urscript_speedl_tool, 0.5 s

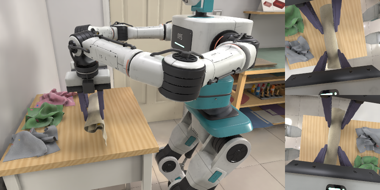R -184 362 721, 9 97 -23, -98 5 -19, 43. L -165 362 623, -1 98 17, 98 -2 19, 42. Base. Camera 1270, 0 41 91, 100 0 0

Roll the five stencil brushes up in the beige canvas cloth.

speedl(in_tool([0.006, 0.038, -0.020, 0.03, 0.00, -0.02]), a=5) # right
rq_move(175) # right
speedl(in_tool([0.003, -0.037, -0.020, -0.05, 0.02, -0.05]), a=5) # left
rq_move(176) # left
set_base([0.000, 0.000, 0.000])
